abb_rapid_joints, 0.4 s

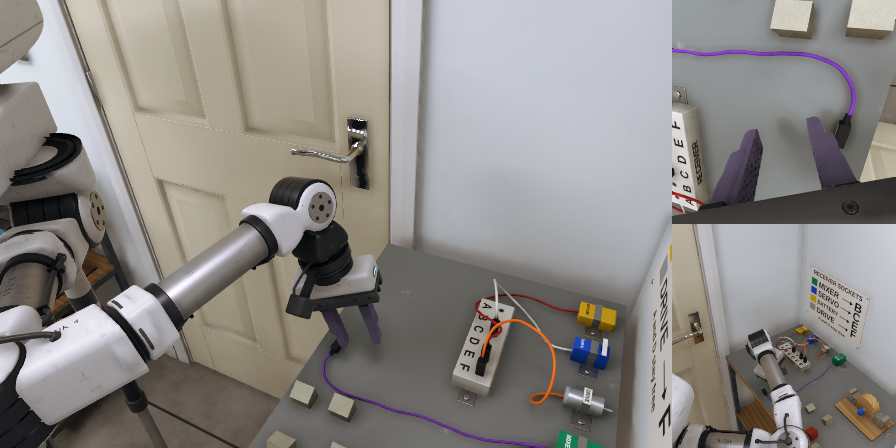R joints 83 94 -81 125 -97 89 147, 665 -163 62, 26 -13 -96, -93 24 -29, 39. Torso joints 579. Base. Camera 623 -641 608, 4 81 -59, 99 -9 -6
MoveAbsJ [82.8,94.1,-81.2,124.9,-97.5,88.8,147.0], vmax, fine, tool0;
g_MoveTo 38.9;
Set_torso [579.2];
Set_base [0.0,0.0,0.0];

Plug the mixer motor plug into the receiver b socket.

MoveAbsJ [87.3,88.8,-78.5,124.3,-88.4,87.8,153.9], vmax, fine, tool0;
Set_base [0.1,0.0,0.0];
